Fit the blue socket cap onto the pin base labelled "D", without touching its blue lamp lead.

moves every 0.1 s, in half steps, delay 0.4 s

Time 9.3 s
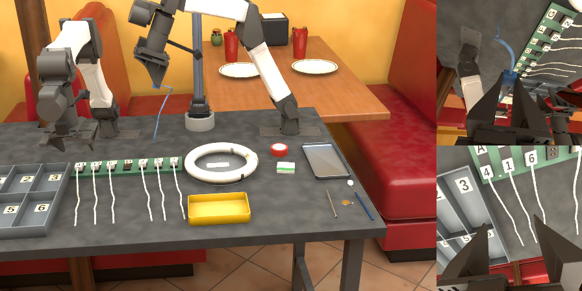C526 R404650551501600499600499497075 L451624611455589496517505402019

hold
hold
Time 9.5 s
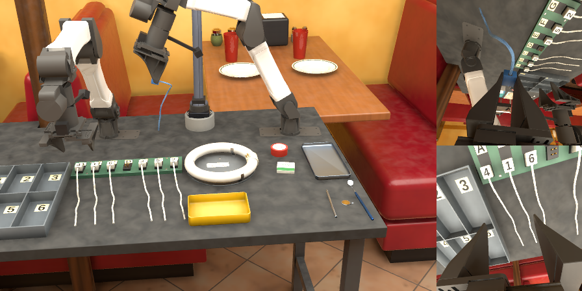C526 R404650551501600499600499497075 L451622611453588496515504401019

hold
hold
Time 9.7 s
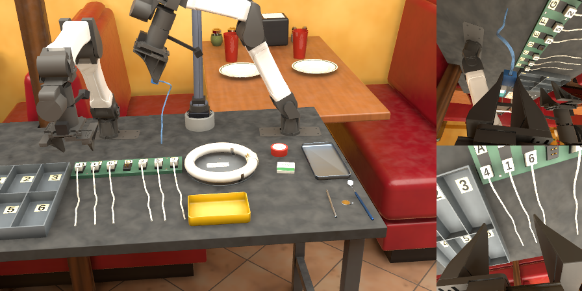C526 R404650551501600499600499497075 L451622611453588497514504401019

hold
hold
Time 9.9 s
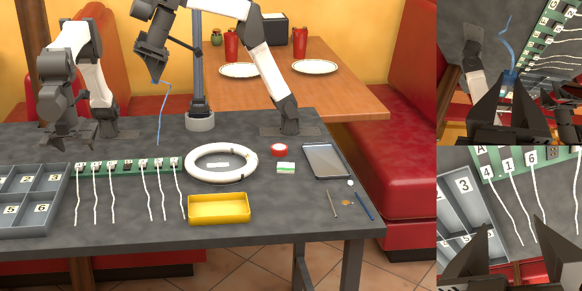C526 R404650551501600499600499497075 L451622611453588497514504401019

hold
hold
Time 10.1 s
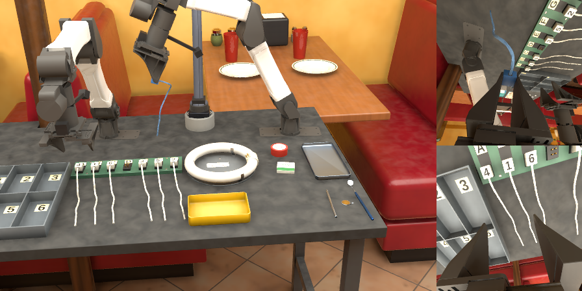C526 R404650551501600499600499497075 L451622611453588497514504401019

R504500503498490500463 L507522495502504498500
R511502509498480498500 L519552488503504490500
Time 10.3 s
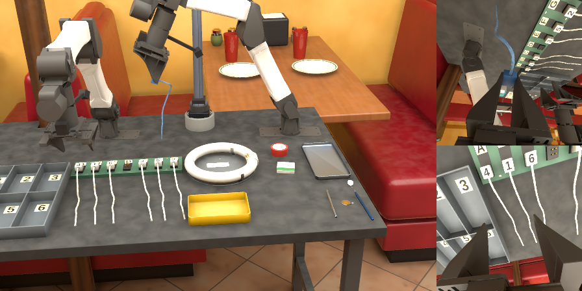C526 R404650551501600499600499497075 L451622611453588497514504401019

R516502512496466499500 L531586478506506481500
R520500514492456497500 L534606469505506479500
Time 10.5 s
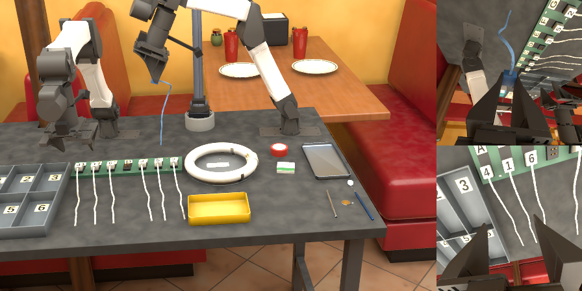C526 R404650551501600499600499497075 L451622611453588497514504401019

R522500511490450497500 L536614465505506477500
R524502511489446495500 L536618467505508479500
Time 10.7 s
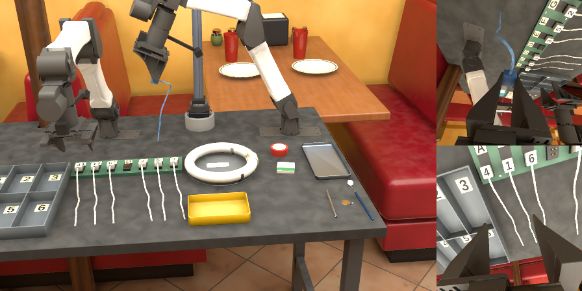C526 R404650552501600500600499498050 L451623611454589497514504401019

R525504509489444495500 L532618470506508481500
R525504507489442495500 L529622474506508483500
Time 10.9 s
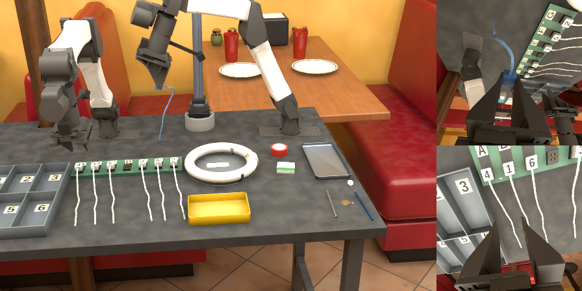C526 R406651553501600500600499505038 L455631609461592499515505401019

R527504507489442493500 L519628475
R527504507489442493500 L509628479501506496500
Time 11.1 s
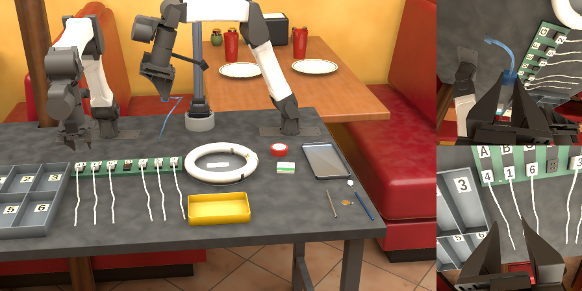C526 R407651555501600498599499516038 L459640607469595501515506401019

R527504509489444493500 L498612482
R527504509487442494500 L488590485
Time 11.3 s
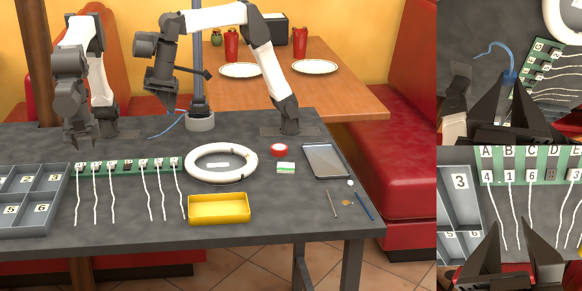C526 R410651557503600497595498532038 L464651604477597503514507401019

R527504509487442494500 L480570488
R527504507487444496500 L479556491
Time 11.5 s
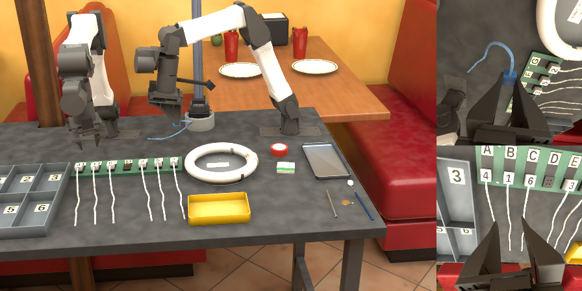C526 R411651558504600496591498541038 L466659603481598505514508401019

R523504503489450495500 L481548492499504510500
R518502500491460495500 L483540492
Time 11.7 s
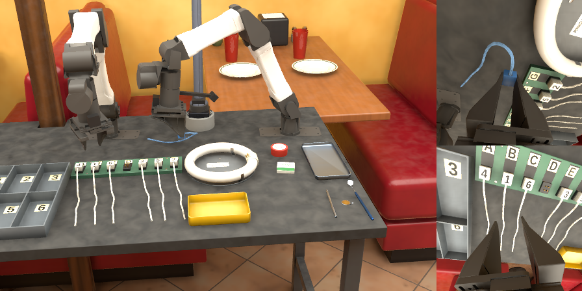C526 R414652560506600495584498555038 L468669603483598506513508401019

R512502496494472497500 L485528494
hold
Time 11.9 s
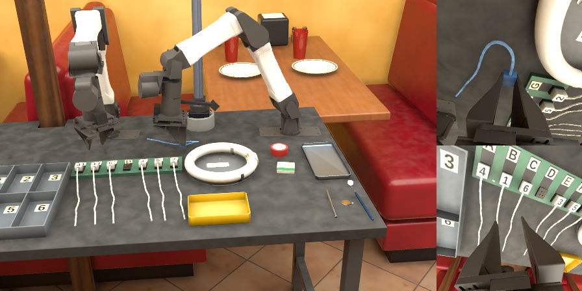C526 R415652561507600494578498562038 L468673602482598505513508401019

hold
hold
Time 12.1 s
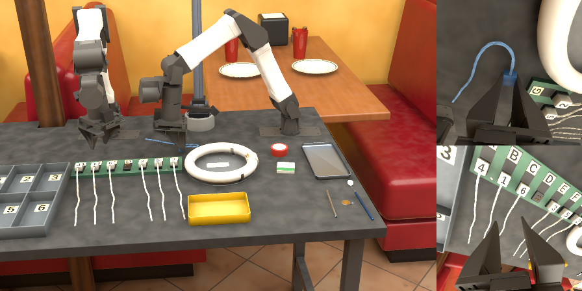C526 R417652562509599493570499571038 L467676602481598505513507401019

R503498496 L486506498
L488502498501502506515
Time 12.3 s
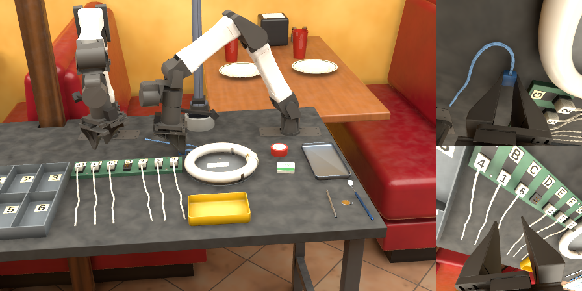C526 R417652562510599492566499575038 L467677602481598505512508401019

hold
L488502500
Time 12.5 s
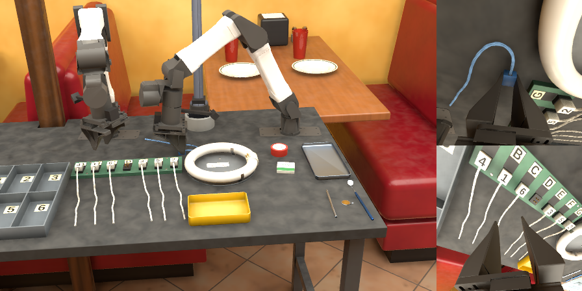C526 R417652562510599492564500577038 L467677602481598505512508401019

hold
L494502503500502502500
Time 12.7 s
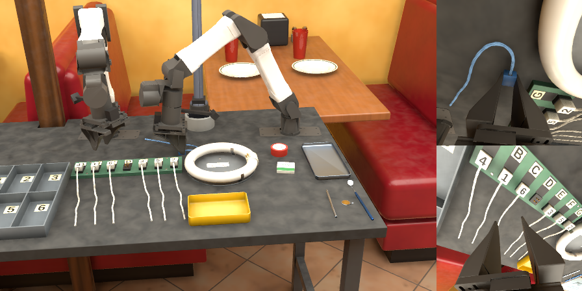C526 R417652562510599492564500577038 L467677602481598505512508401019

hold
L496502501
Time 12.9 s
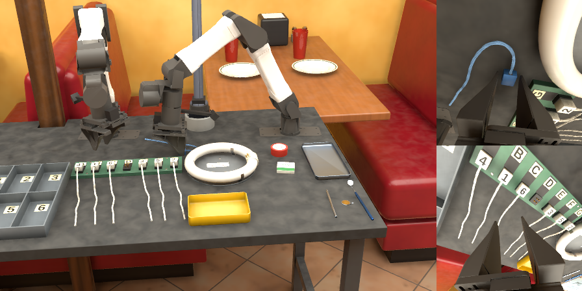C526 R417652562510599492564500577038 L466677601479598505512508401034

hold
hold
